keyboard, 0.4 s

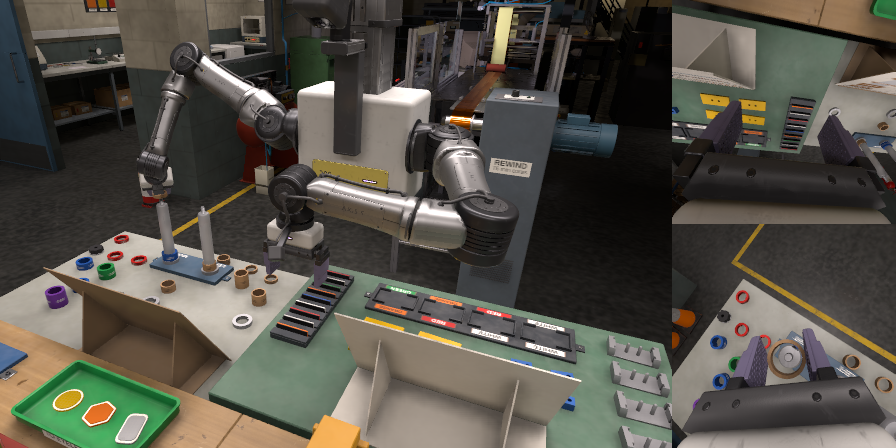R -579 575 1424, -24 70 67, 94 0 34, 45. L -70 477 763, 0 100 0, -91 0 42, 94. Base. Camera 865, 1 44 90, 100 -2 0

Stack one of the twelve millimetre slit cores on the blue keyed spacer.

R> f25 w1 x11
